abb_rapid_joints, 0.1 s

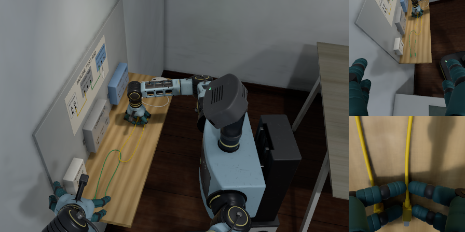R joints -14 65 8 95 62 -86 17, 371 -518 -5, -1 -5 -100, 96 -27 0, 1, tips 19 -8 110, 19 9 110, -19 14 109, -19 -14 109. L joints 108 51 -58 70 -51 105 -153, 475 227 509, 7 -73 -67, -94 17 -29, 112, tips 19 66 131, 19 -66 131, -19 -66 131, -19 66 131. Torso joints 681. Base. Camera 278 741 1338, -5 -70 -72, -100 4 3
T_ROB_R: MoveAbsJ [-14.3,64.9,8.3,94.8,62.3,-85.9,16.9], vmax, fine, tool0;
T_ROB_R: g_MoveTo 0.9;
T_ROB_R: Set_thumb [18.6,-7.9,109.8];
T_ROB_R: Set_index [18.6,9.2,109.9];
T_ROB_R: Set_middle [-18.6,13.9,109.4];
T_ROB_R: Set_ring [-18.6,-13.7,109.0];
T_ROB_L: MoveAbsJ [107.5,51.4,-58.4,70.1,-51.4,105.4,-153.2], vmax, fine, tool0;
T_ROB_L: g_MoveTo 111.7;
T_ROB_L: Set_thumb [18.6,66.1,131.0];
T_ROB_L: Set_index [18.6,-66.2,131.0];
T_ROB_L: Set_middle [-18.6,-66.2,131.0];
T_ROB_L: Set_ring [-18.6,66.2,131.0];
Set_torso [681.2];
Set_base [0.0,0.0,0.0];

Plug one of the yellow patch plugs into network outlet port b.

T_ROB_R: MoveAbsJ [-14.4,64.9,8.4,94.8,62.3,-85.8,16.9], vmax, fine, tool0;
T_ROB_R: g_MoveTo 0.0;
T_ROB_R: Set_thumb [18.6,-3.9,107.8];
T_ROB_R: Set_index [18.6,2.7,106.9];
T_ROB_R: Set_middle [-18.6,10.0,106.6];
T_ROB_R: Set_ring [-18.6,-10.3,106.9];
Set_base [-0.2,-0.1,0.0];
